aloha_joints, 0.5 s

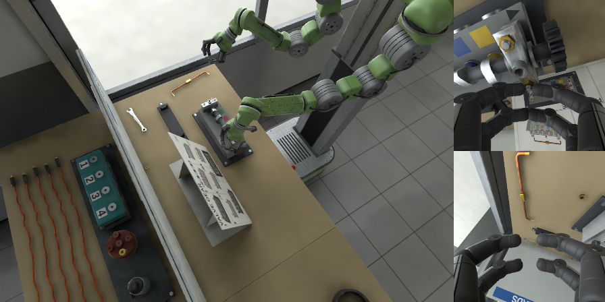R joints 26 -24 51 98 38 -100 -97, 523 -379 200, 65 -18 -74, -12 94 -33, 18, tips 19 -17 130, 18 17 131, -18 17 131, -18 -17 131. L joints -14 14 55 32 32 -97 -67, 660 36 123, 31 -13 -94, 37 93 -1, 7, tips 19 11 130, 18 -13 131, -18 -6 129, -18 5 130. Torso joints 744. Base. Camera 961 501 1119, -25 -38 -89, -86 50 3
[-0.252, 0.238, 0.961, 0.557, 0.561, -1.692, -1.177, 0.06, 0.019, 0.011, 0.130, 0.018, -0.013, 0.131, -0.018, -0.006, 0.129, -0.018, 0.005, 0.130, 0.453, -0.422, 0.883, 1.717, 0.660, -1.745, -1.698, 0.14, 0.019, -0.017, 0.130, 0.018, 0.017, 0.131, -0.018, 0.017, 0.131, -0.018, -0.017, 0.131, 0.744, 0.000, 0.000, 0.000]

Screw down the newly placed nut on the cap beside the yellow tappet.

[-0.219, 0.275, 0.926, 0.548, 0.677, -1.729, -1.469, 0.00, 0.019, 0.001, 0.124, 0.018, 0.004, 0.121, -0.018, 0.008, 0.121, -0.018, -0.009, 0.121, 0.453, -0.422, 0.883, 1.717, 0.660, -1.745, -1.697, 0.14, 0.019, -0.016, 0.130, 0.018, 0.017, 0.130, -0.018, 0.017, 0.130, -0.018, -0.017, 0.130, 0.744, 0.000, 0.000, 0.000]
